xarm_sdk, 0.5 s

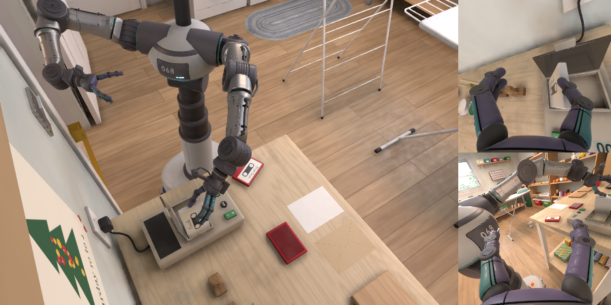R 288 -110 1091, -10 99 -7, 99 9 -14, 83, tips 0 -50 96, 8 49 97, -8 49 97. L 578 227 1027, 74 -38 -56, -66 -57 -49, 62, tips 0 34 96, 8 -39 97, -8 -39 97. Camera 865 380 1707, -57 -14 -81, -25 97 1
right.set_servo_cartesian([287.7, -109.6, 1091.1, -117.0, -81.2, 32.6])
right.set_gripper_position(850)
right.move_thumb(0.0, -49.8, 96.1)
right.move_index(7.6, 49.0, 96.9)
right.move_middle(-7.6, 49.0, 96.9)
left.set_servo_cartesian([577.9, 226.8, 1026.7, -138.8, -42.1, -79.6])
left.set_gripper_position(633)
left.move_thumb(0.0, 33.9, 96.2)
left.move_index(7.6, -39.3, 96.6)
left.move_middle(-7.6, -39.3, 96.6)

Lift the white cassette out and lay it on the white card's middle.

right.set_servo_cartesian([288.3, -109.4, 1091.0, -117.1, -81.2, 32.7])
left.set_servo_cartesian([564.7, 212.7, 1026.1, -138.3, -40.1, -79.2])
left.set_gripper_position(670)
left.move_thumb(0.0, 38.4, 96.9)
left.move_index(7.6, -39.4, 96.5)
left.move_middle(-7.6, -39.4, 96.5)
